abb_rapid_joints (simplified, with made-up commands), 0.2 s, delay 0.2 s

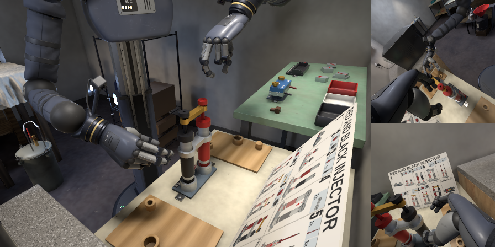R joints -5 22 -9 105 65 -48 15, 465 -106 172, -3 82 -58, 100 4 0, 53, tips 15 13 124, 24 80 125, 7 80 125, -10 39 65, -22 39 59. L joints 72 51 -78 117 95 -60 -26, 425 95 324, 0 0 -100, -5 100 0, 36, tips 15 -21 124, 23 -72 126, 6 -72 125, -10 -40 66, -21 -39 59. Torso joints 847. Base. Camera 883 -253 475, -78 41 -47, 49 87 -6
T_ROB_R: MoveAbsJ [-4.8,22.0,-9.2,104.9,65.3,-47.7,15.4], v10, fine, tool0;
T_ROB_R: g_MoveTo 52.7;
T_ROB_R: Set_thumb [14.7,12.7,124.5];
T_ROB_R: Set_index [23.7,80.4,125.3];
T_ROB_R: Set_middle [6.6,80.3,125.3];
T_ROB_R: Set_ring [-9.6,39.3,64.6];
T_ROB_R: Set_little [-21.6,39.3,59.0];
T_ROB_L: MoveAbsJ [72.3,51.2,-77.7,117.0,95.0,-59.7,-26.4], v10, fine, tool0;
T_ROB_L: g_MoveTo 35.8;
T_ROB_L: Set_thumb [15.3,-21.4,124.2];
T_ROB_L: Set_index [23.4,-72.3,125.6];
T_ROB_L: Set_middle [6.0,-72.1,125.1];
T_ROB_L: Set_ring [-9.5,-39.9,65.6];
T_ROB_L: Set_little [-21.5,-38.8,59.2];
Set_torso [847.1];
Set_base [0.0,0.0,0.0];

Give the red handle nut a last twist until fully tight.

T_ROB_R: MoveAbsJ [-4.7,23.2,-8.3,106.5,66.0,-49.0,16.7], v40, fine, tool0;
T_ROB_R: Set_thumb [14.8,12.2,124.4];
T_ROB_R: Set_index [23.4,81.1,125.3];
T_ROB_R: Set_middle [6.5,80.2,125.3];
T_ROB_R: Set_ring [-9.6,40.3,65.3];
T_ROB_R: Set_little [-21.4,39.3,59.1];
T_ROB_L: g_MoveTo 36.2;
T_ROB_L: Set_thumb [15.7,-21.4,124.2];
T_ROB_L: Set_index [23.5,-72.3,125.7];
T_ROB_L: Set_middle [6.0,-72.0,125.1];
T_ROB_L: Set_ring [-9.6,-39.7,65.3];
T_ROB_L: Set_little [-21.1,-38.9,58.8];
